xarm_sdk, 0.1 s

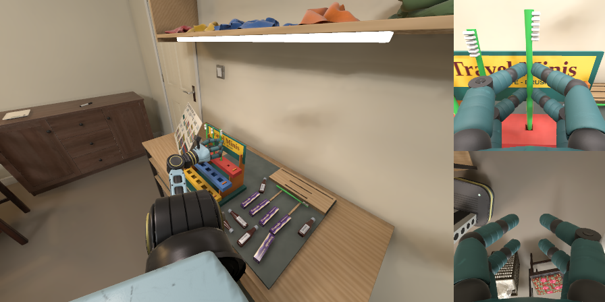R 364 -527 316, 1 -2 -100, 28 -96 2, 24, tips 19 -20 131, 19 20 131, -19 20 131, -19 -20 131. L 266 688 254, 93 37 1, 37 -93 -1, 1, tips 19 8 130, 19 -9 131, -19 -9 131, -19 8 130. Base. Head 70 34. Camera 81 83 647, 28 78 -56, 94 -34 0
right.set_servo_cartesian([364.1, -526.6, 315.9, 178.9, -0.4, 16.0])
right.set_gripper_position(182)
right.move_thumb(18.7, -20.0, 130.7)
right.move_index(18.6, 20.1, 131.2)
right.move_middle(-18.6, 19.9, 130.9)
right.move_ring(-18.6, -20.3, 130.6)
left.set_servo_cartesian([266.4, 688.0, 253.8, -54.6, -89.0, -103.8])
left.set_gripper_position(9)
left.move_thumb(18.8, 8.2, 130.0)
left.move_index(18.6, -9.2, 130.5)
left.move_middle(-18.6, -8.9, 130.5)
left.move_ring(-18.6, 8.5, 130.4)
base.move(0.0, 0.0, 0.0)
head.move(70.2, 34.1)

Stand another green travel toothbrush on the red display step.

right.set_gripper_position(184)
right.move_index(18.6, 20.2, 131.1)
right.move_ring(-18.6, -20.9, 130.6)
left.set_servo_cartesian([266.2, 688.2, 241.1, -55.2, -89.1, -103.2])
left.set_gripper_position(0)
left.move_thumb(18.8, -13.9, 117.8)
left.move_index(18.6, 25.4, 105.5)
left.move_middle(-18.6, 25.7, 105.8)
left.move_ring(-18.6, -25.9, 105.7)
